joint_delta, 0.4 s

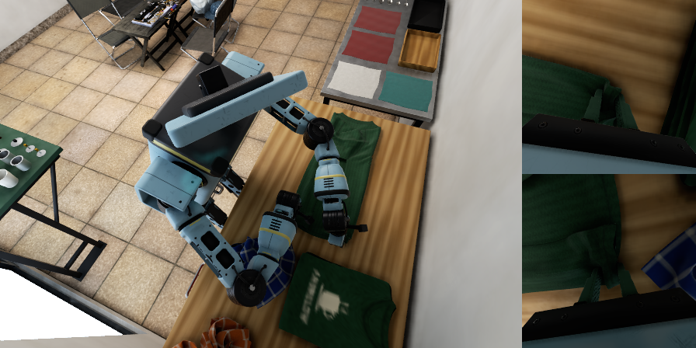R joints 90 29 -93 120 59 -81 92, 373 -58 816, 10 12 -99, 1 -99 -12, 29. L joints 102 -8 -102 56 66 -75 71, 580 -62 817, 31 12 -94, 1 -99 -12, 24. Torso joints 433. Base. Camera 451 -448 1852, -24 45 -86, 92 39 -5

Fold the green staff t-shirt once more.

R487507506500489531495481 L500493492487500482490485 B500500500
